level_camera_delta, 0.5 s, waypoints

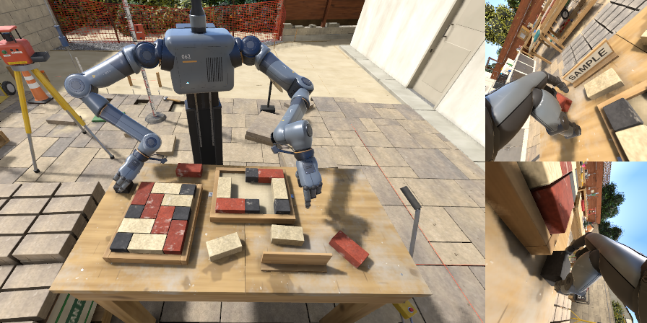R -485 721 618, -66 75 0, -11 -11 -99, 32, tips 15 12 124, 26 78 125, 6 44 72, -13 40 64. L 246 596 484, 22 97 3, -18 1 98, 50, tips 17 -1 123, 28 -92 125, 6 -44 74, -13 -40 67. Base. Camera 759, 3 68 73, 100 -4 0

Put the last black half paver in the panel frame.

R500494500500500500484t505537491i497465489m500500495r500500495 L459561433497510521501t500501500i499501500m500500500r500500499
